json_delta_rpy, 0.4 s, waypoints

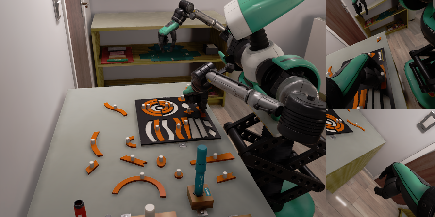R 419 -378 115, 0 0 -100, 96 26 0, 15, tips 15 25 124, 15 68 125, 6 44 74, -9 40 65, -21 39 59. L 354 75 27, -23 -5 -97, -23 97 0, 1, tips 15 -36 125, 16 -59 125, 6 -45 64, -10 -42 57, -22 -41 52. Base. Camera 628 999 550, -12 -87 -48, -99 14 0

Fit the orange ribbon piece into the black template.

{"right": {"position": {"x": -0.1, "y": 0.2, "z": -0.5}, "rotation": {"roll": 0.2, "pitch": 0.0, "yaw": 0.2}, "thumb": {"thumb_x": -0.1, "thumb_y": 0.1, "thumb_z": 0.0}, "index": {"index_x": -0.3, "index_y": 0.4, "index_z": 0.9}, "middle": {"middle_x": 0.0, "middle_y": 0.1, "middle_z": 0.2}, "ring": {"ring_x": -0.1, "ring_y": -0.6, "ring_z": -0.1}, "little": {"little_x": 0.2, "little_y": 0.0, "little_z": 0.0}}, "left": {"position": {"x": 0.1, "y": 0.0, "z": 0.8}, "rotation": {"roll": 0.0, "pitch": 0.2, "yaw": 0.3}, "grip": 0.08, "thumb": {"thumb_x": -0.1, "thumb_y": 5.9, "thumb_z": 0.0}, "index": {"index_x": -0.4, "index_y": -5.7, "index_z": -0.1}, "middle": {"middle_x": 0.0, "middle_y": 0.0, "middle_z": 1.0}, "ring": {"ring_x": -0.1, "ring_y": -0.1, "ring_z": 0.9}, "little": {"little_x": 0.2, "little_y": 0.0, "little_z": 1.0}}, "base": {"forward": -0.2, "left": 0.3, "turn_left": 0.0}}
